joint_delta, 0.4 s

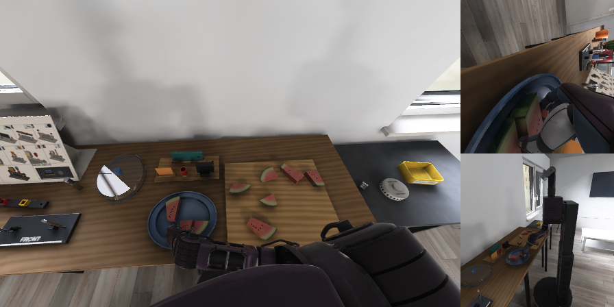R joints 3 8 -65 108 -17 -71 -27, 306 93 40, 53 -33 -78, 19 94 -27, 29, tips 14 11 105, 13 66 105, 5 38 53, -9 36 47, -18 35 43. Torso joints 845. Base. Head -18 53. Camera 121 -24 698, 57 -19 -80, -31 -95 0

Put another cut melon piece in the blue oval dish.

R501499500500500498499512t499490500i500510500m500499504r500499503l500500502 B500500500
